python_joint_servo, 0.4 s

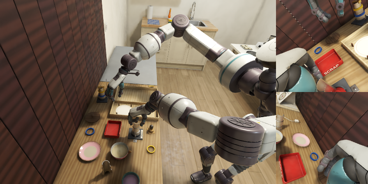R joints -18 125 26 95 112 -27 1, 800 -423 205, 2 0 -100, 94 34 1, 36, tips 21 30 153, 34 86 155, 9 86 155. L joints 130 6 -114 97 58 -59 85, 711 -227 119, 3 3 -100, -93 35 -1, 27, tips 21 -25 153, 22 -90 154, 9 -55 86. Torso joints 427. Camera 936 414 900, -26 -75 -61, -95 30 4
right.servo_j([-0.321, 2.180, 0.459, 1.650, 1.962, -0.466, 0.024])
right.gripper.move(0.036)
right.move_thumb(0.021, 0.030, 0.153)
right.move_index(0.034, 0.086, 0.155)
right.move_middle(0.009, 0.086, 0.155)
left.servo_j([2.262, 0.111, -1.984, 1.701, 1.004, -1.031, 1.483])
left.gripper.move(0.027)
left.move_thumb(0.021, -0.025, 0.153)
left.move_index(0.022, -0.090, 0.154)
left.move_middle(0.009, -0.055, 0.086)
torso.move(0.427)

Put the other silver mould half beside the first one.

right.servo_j([-0.320, 2.181, 0.458, 1.651, 1.960, -0.466, 0.026])
right.gripper.move(0.037)
right.move_thumb(0.021, 0.029, 0.153)
right.move_index(0.034, 0.087, 0.155)
right.move_middle(0.009, 0.085, 0.154)
left.servo_j([2.269, 0.126, -1.969, 1.710, 1.016, -1.026, 1.476])
left.gripper.move(0.033)
left.move_thumb(0.021, -0.020, 0.153)
left.move_index(0.021, -0.095, 0.154)
left.move_middle(0.009, -0.054, 0.092)
